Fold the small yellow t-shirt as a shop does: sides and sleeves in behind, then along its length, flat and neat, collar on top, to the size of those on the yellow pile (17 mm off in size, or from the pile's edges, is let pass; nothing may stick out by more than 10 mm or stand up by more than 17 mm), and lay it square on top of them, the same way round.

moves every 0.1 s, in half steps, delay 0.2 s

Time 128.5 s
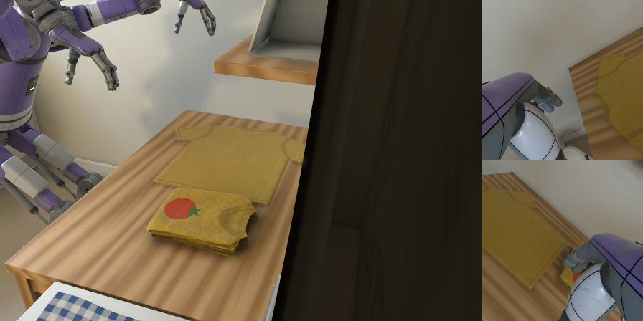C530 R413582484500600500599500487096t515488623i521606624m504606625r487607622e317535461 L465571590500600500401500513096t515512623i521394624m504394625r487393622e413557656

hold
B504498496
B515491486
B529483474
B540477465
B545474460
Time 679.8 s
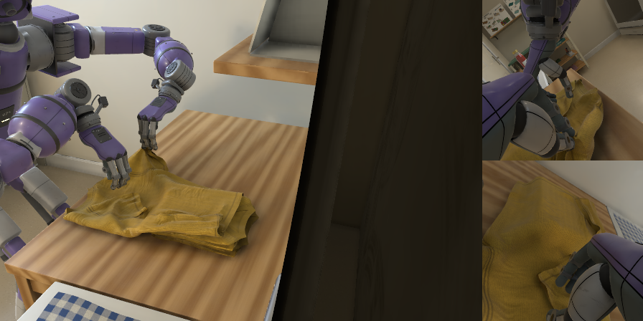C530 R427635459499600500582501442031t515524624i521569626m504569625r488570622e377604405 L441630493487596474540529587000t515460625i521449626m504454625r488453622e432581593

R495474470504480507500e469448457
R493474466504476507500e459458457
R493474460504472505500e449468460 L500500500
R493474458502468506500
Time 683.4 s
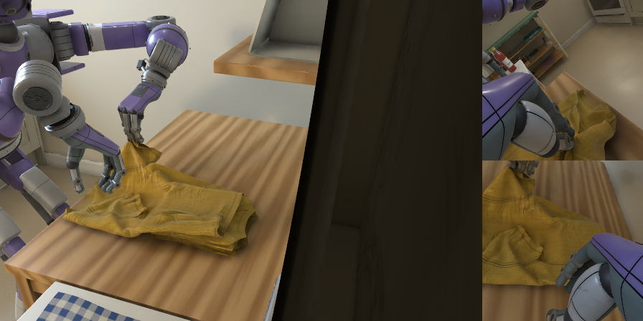C530 R435610410485598486570521568031t515524624i521569626m504569625r488570622e359582388 L435616476495600493552508585000t515460625i521449626m504454625r488453622e442569571

R542498487500484500500 L489502459510512493500e510480440
R542498487500486500500 L488502456510514493500
R541496489499486498500 L486502456510514491500
R539498490499486498500 L486504456510516491500
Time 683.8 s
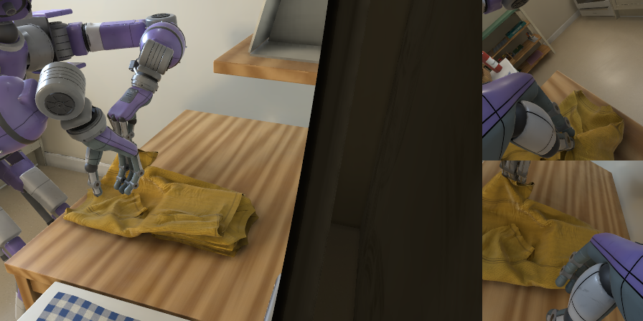C530 R444609407487598484562521576031t515524624i521569626m504569625r488570622e369581393 L433616468500600501559499580000t515460625i521449626m504454625r488453622e444566558

R536498488500488500500 L487504458510516491500
R532498490500488500500 L487504460510514491500
R529498491499490498500 L490506461510514491500e494484435
R525498492499492498500e525478519 L490508463510514491500
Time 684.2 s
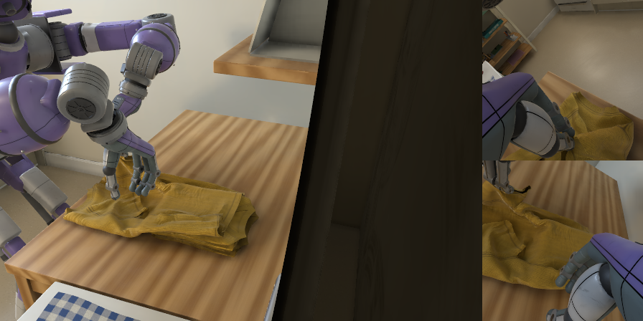C530 R452608405488598484554520582031t515524624i521569626m504569625r488570622e378578399 L431617459508599508568488573000t515460625i521449626m504454625r488453622e444564543

R519498494500492500500e523480520 L489510466508514491500
R513496496 L487516466506514492500
R510500497 L490522468508514491500
R504500499499498498500 L490522468507514489500
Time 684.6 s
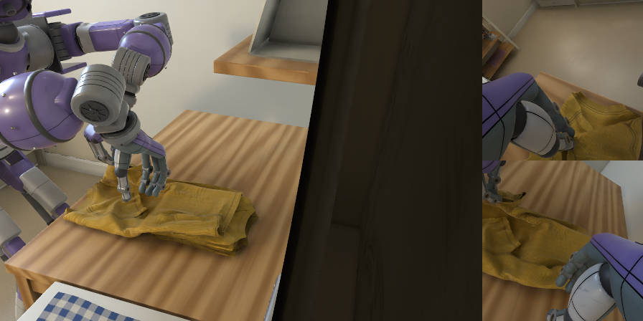C530 R456608404490598483550520584031t515524624i521569626m504569625r488570622e383575403 L428620451515598514574479564000t515460625i521449626m504454625r488453622e442562530

L490524468505514490500
R500500500500500500500 L491526471506514492500
L491528473506514492500
L490528476504512492500
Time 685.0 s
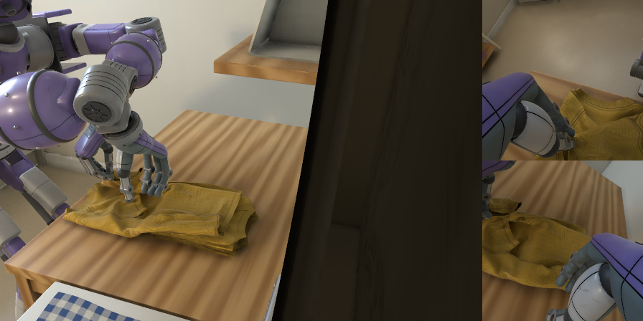C530 R457608403490598483549519585031t515524624i521569626m504569625r488570622e384574403 L427625444524596517579471555000t515460625i521449626m504454625r488453622e439564519

L493526477504510492500
L494524481504508492500
L494524481504508492500
L495526483502508493500e488524476
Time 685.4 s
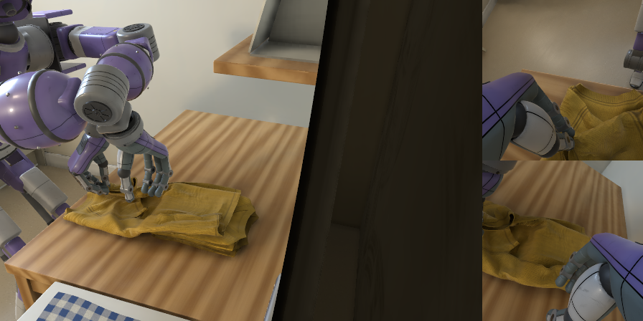C530 R457608403490598483549520585031t515524624i521569626m504569625r488570622e384574403 L425630439530594518581465547000t515460625i521449626m504454625r488453622e436567511

L495528483503508495500e488536476
L497528484503506495500e488538475
L497526484502506493500e487534479
L496522487502506493500e488530481
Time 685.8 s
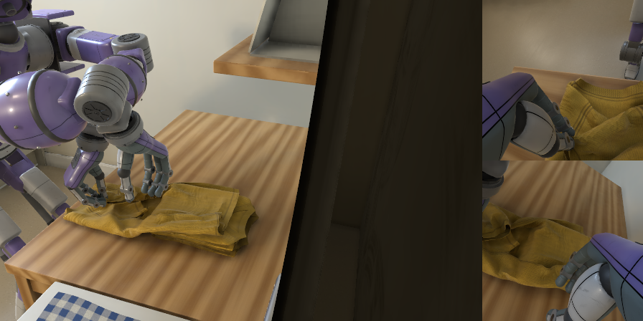C530 R457608403490598483549520585031t515524624i521569626m504569625r488570622e384574403 L425636436535592518582460542000t515460625i521449626m504454625r488453622e433573506

L496518489e489522485
L498514492501502497500e492518488
L499510496e495514491
L499506498e497510499
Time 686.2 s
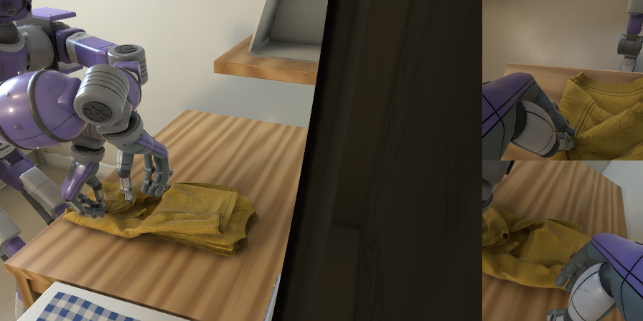C530 R457608403490598483549520585031t515524624i521569626m504569625r488570622e384574403 L424640433539590519582457539000t515460625i521449626m504454625r488453622e430579503

hold
hold
hold
L500502500499502503500
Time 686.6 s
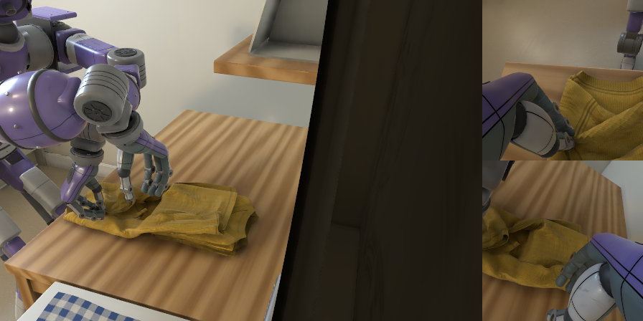C530 R457608403490598483549520585031t515524624i521569626m504569625r488570622e384574403 L424641433539590519581457538000t515460625i521449626m504454625r488453622e430580502

L500506500497502505500t504469484i497520491m501506496r500497500
L501508502497500505500t501490494i499503497m500492499r500492500
L503506501496500508500t500511499i499487500m500478502r499482500
L502502499492500515500t499517500i499482499m500482501r500478501
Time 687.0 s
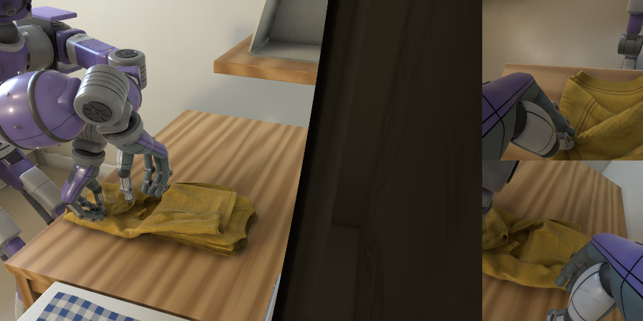C530 R457608403490598483549520585031t515524624i521569626m504569625r488570622e384574403 L424642433537591517583459538000t516459624i522448626m504453625r488450622e430581503

L502498499490500522500t500520501i499481499m501483500r500486500
L501498502490500522500t500511501i500490500m500493499r501493500
L500498500492500520500t500503500i500498500
L497500499494500514500
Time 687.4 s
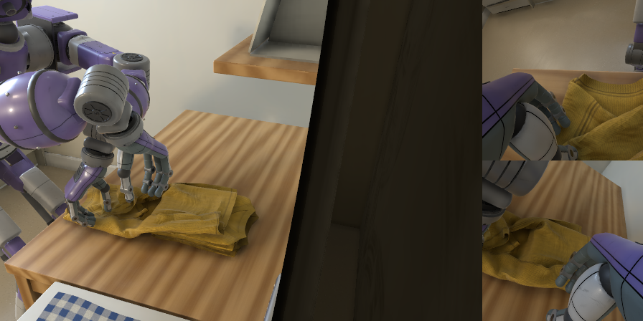C530 R457608403490598483549520585031t515524624i521569626m504569625r488570622e384574403 L424642433524596511588474541031t515477624i521429625m504431625r487431622e432585507

L496500499495500510500
L496500499496500508500
L495500497496500508500
L495500497498500507500
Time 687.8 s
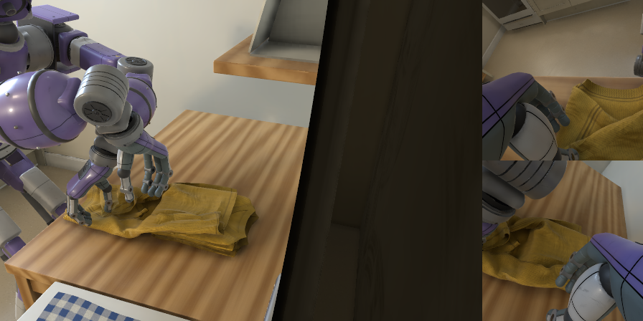C530 R457608403490598483549520585031t515524624i521569626m504569625r488570622e384574403 L423642432515599507589483541031t515476624i521431625m504430625r488430622e433587508

L495500497499500504500
L495500497499500504500
hold
L498494501499498503500
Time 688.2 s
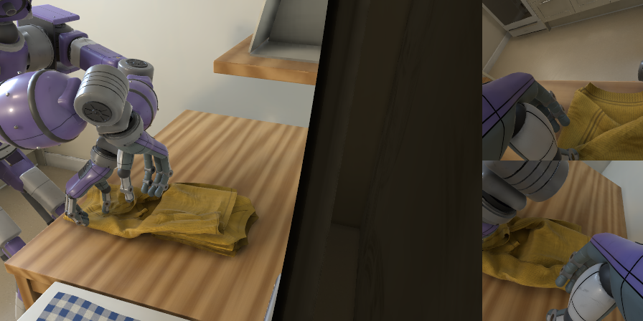C530 R457608403490598483549520585031t515524624i521569626m504569625r488570622e384574403 L422642432511599506590488542031t515476624i521431625m504430625r488430622e433589508

L500486500
L500476500498498501500
L500470500498496501500
L500468500501494502500
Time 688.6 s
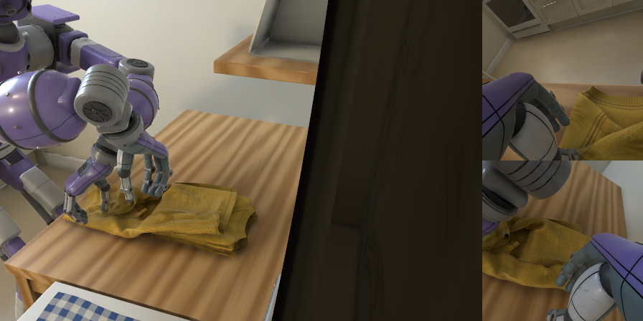C530 R457608403490598483549520585031t515524624i521569626m504569625r488570622e384574403 L421639432510599505590489543031t515476624i521431625m504430625r488430622e433588509

L502468499501494502500e506478504
L503472503500492500500
L509474510500490500500
L516474516500486500500
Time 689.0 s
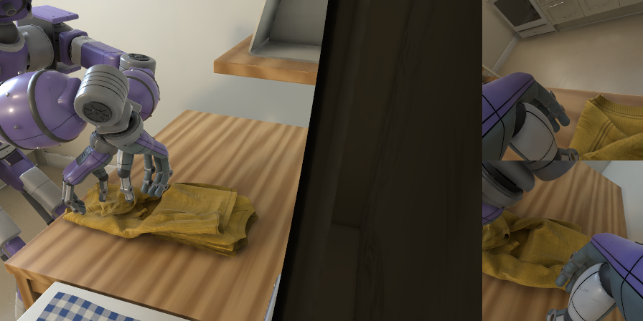C530 R457608403490598483549519585031t515524624i521569626m504569625r488570622e384574403 L422633432509599505587490548030t515476624i521431625m504430625r488430622e435584511

L522472522500484500500
L528472529500482500500
L532472534500480500500
L538472538500478500500
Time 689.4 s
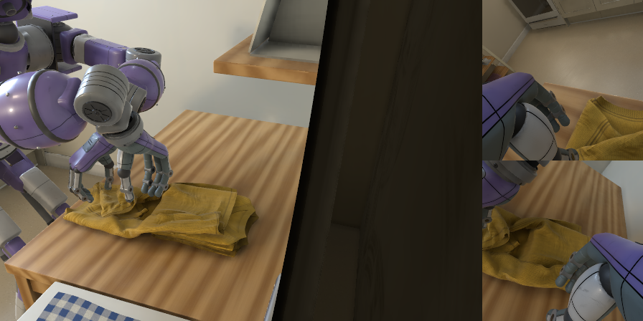C530 R457608403490598483549519585031t515524624i521569626m504569625r488570622e384574403 L426627437509599506581490557030t515476624i521431625m504430625r488430622e439581518

L541474542500476500500
L543476543500476500500e518482557
L543476543500474500500e516480556
L543478543501474502500e512488551
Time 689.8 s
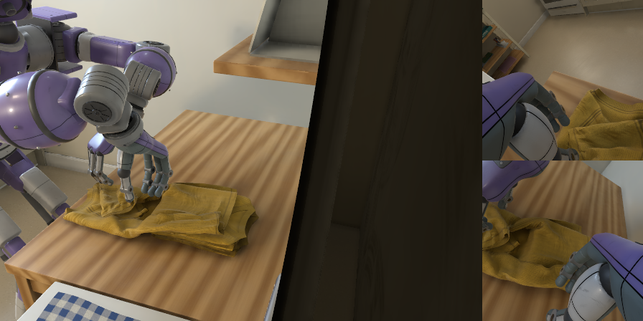C530 R457608403490598483549519585031t515524624i521569626m504569625r488570622e384574403 L435621446508599507570490571030t515476624i521431625m504430625r488430622e443578529

L543480541501476502500e509490548
L539486538500478500500e506492546
L536488535500478500500e505490542
L538488532502478499500
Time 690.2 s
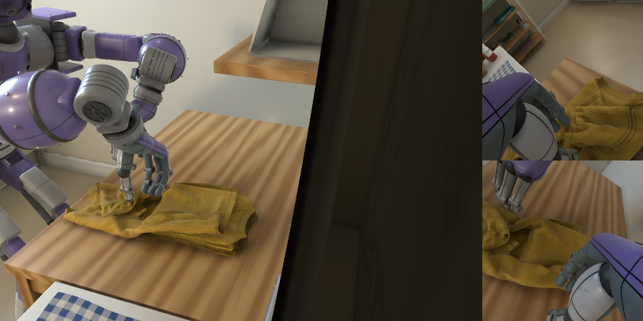C530 R457608403490598483549519585031t515524624i521569626m504569625r488570622e384574403 L444617455506600508556490583030t515476624i521431625m504430625r488430622e445576540

L537490530502478499500
L537490530502476499500
L539492531502476499500
L542492533504474499500
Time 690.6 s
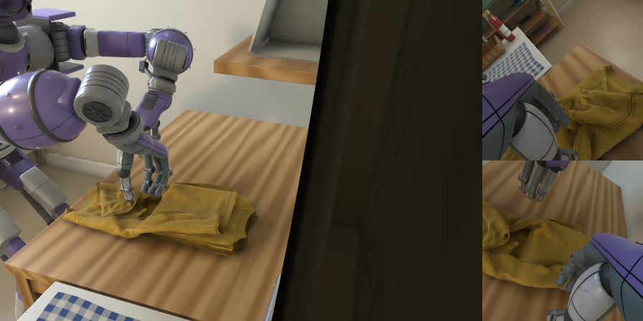C530 R457608403490598483549519585031t515524624i521569626m504569625r488570622e384574403 L452614462504599510540489591030t515476624i521431625m504430625r488430622e445574548

L544494532506474498500
L541494531506474498500
L541492529504474499500
L541492529504474499500e498482520
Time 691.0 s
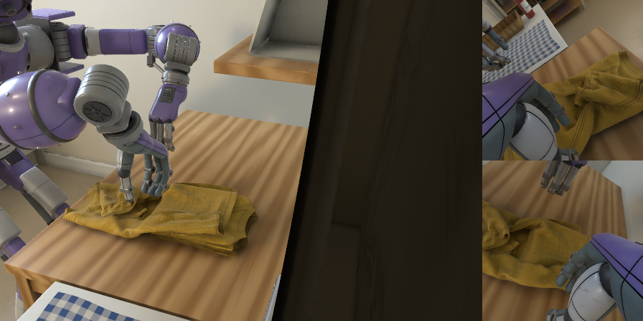C530 R457608403490598483549519585031t515524624i521569626m504569625r488570622e384574403 L461613469503599514522486597030t515476624i521431625m504430625r488430622e445572554

L540494527506476498500
L535496524506480498500
L533498523504480501500
L527496519504484501500
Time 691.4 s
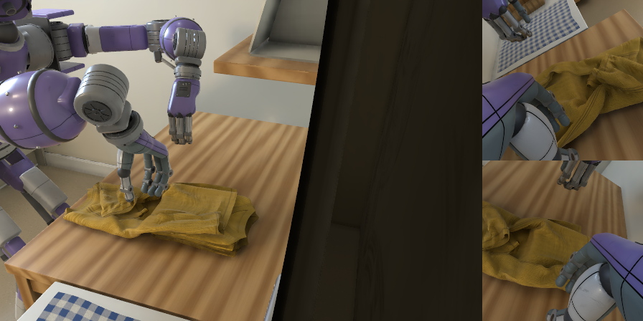C530 R457608403490598483549520585031t515524624i521569626m504569625r488570622e384574403 L469611475501598518504482598030t515476624i521431625m504430625r488430622e445569557

L521496514502488499500
L516498510502490499500
L511498507
L505500503502498499500
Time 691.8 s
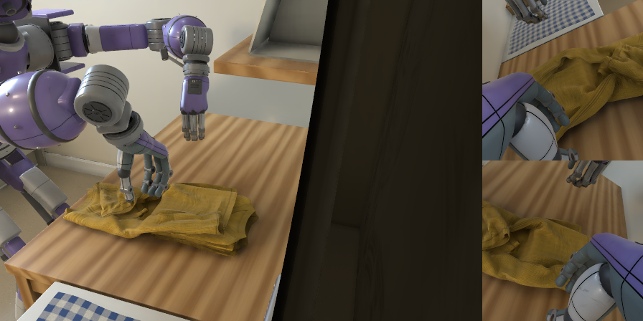C530 R457608403490598483549520585031t515524624i521569626m504569625r488570622e384574403 L474611478498598519494480598030t515476624i521431625m504430625r488430622e445569559

hold
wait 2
R498500501 L498500501
R494500502 L494500502 B502500500
R490500503 L491500505 B505500500
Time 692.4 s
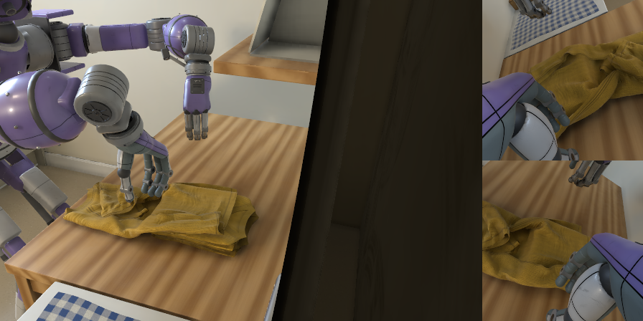C530 R457608403490598483549520585031t515524624i521569626m504569625r488570622e384574403 L474611479498598520493480598030t515476624i521431625m504430625r488430622e445569558

R489502506 L489500506 B507500500
R487502506 L485500507 B509500500
R482500508 L479500507 B511500500
R478500509 L478500509 B512500500
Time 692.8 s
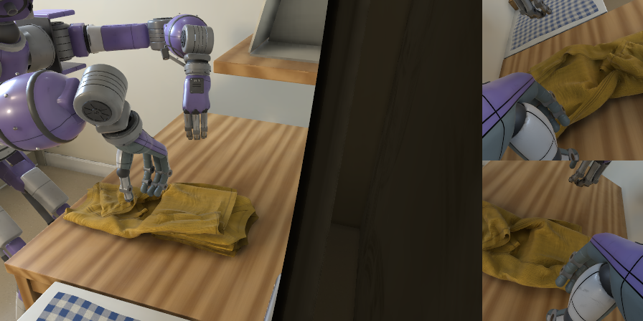C530 R457608404490598483549520585031t515524624i521569626m504569625r488570622e383576400 L474611479498598520493480598030t515476624i521431625m504430625r488430622e447569560

R476500510 L476500510 B513500500
R474500510 L474500510 B515500500
R472500511 L473500513 B516500500
R473502513 L473502513 B515500500
